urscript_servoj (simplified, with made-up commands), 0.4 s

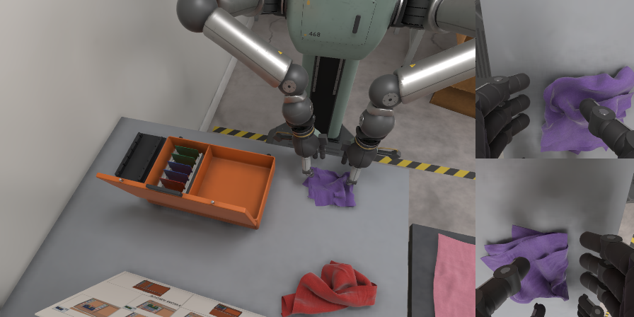R joints 116 18 -118 108 -48 17 3, 487 19 55, 1 27 -96, -100 1 -1, 49, tips 0 -34 145, 23 33 147, 0 33 147, -23 33 147. L joints 119 30 -122 113 -62 17 -9, 485 131 51, -1 -6 -100, 100 0 -1, 49, tips 0 34 145, 23 -33 147, 0 -33 147, -23 -33 147. Torso joints 591. Base. Camera 1040 26 896, -51 -23 -83, -29 95 -9
right: servoj([2.0183, 0.3088, -2.0551, 1.8805, -0.8390, 0.2898, 0.0534])
right: rq_move(156)
right: set_thumb([0.000, -0.034, 0.145])
right: set_index([0.023, 0.033, 0.147])
right: set_middle([0.000, 0.033, 0.147])
right: set_ring([-0.023, 0.033, 0.147])
left: servoj([2.0786, 0.5166, -2.1296, 1.9758, -1.0768, 0.3023, -0.1569])
left: rq_move(156)
left: set_thumb([0.000, 0.034, 0.145])
left: set_index([0.023, -0.033, 0.147])
left: set_middle([0.000, -0.033, 0.147])
left: set_ring([-0.023, -0.033, 0.147])
set_torso([0.591])
set_base([0.000, 0.000, 0.0000])

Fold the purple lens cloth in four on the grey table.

right: servoj([2.0491, 0.3909, -2.0289, 1.9153, -0.8329, 0.3253, 0.0334])
right: rq_move(154)
right: set_thumb([0.000, -0.035, 0.145])
right: set_middle([0.000, 0.032, 0.147])
left: servoj([2.1212, 0.5185, -2.1115, 1.9673, -1.1155, 0.3498, -0.1667])
left: rq_move(154)
left: set_thumb([0.000, 0.035, 0.145])
set_base([0.000, 0.000, 0.0001])
